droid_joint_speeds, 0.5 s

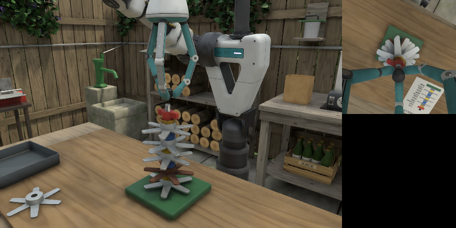R joints 125 7 -90 93 120 -93 -4, 500 126 257, 0 0 -100, 0 100 0, 15, tips 0 -15 198, 12 7 198, -12 7 199. Torso joints 292. Base. Camera 873 512 376, -67 -68 -29, -71 70 -1

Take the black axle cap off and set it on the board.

[0.01, 0.20, -0.06, 0.08, 0.00, -0.01, -0.02, 0.99, 0.000, -0.009, 0.004, 0.010, 0.008, 0.006, -0.012, 0.005, 0.006, -0.001, 0.000, 0.000, 0.000]
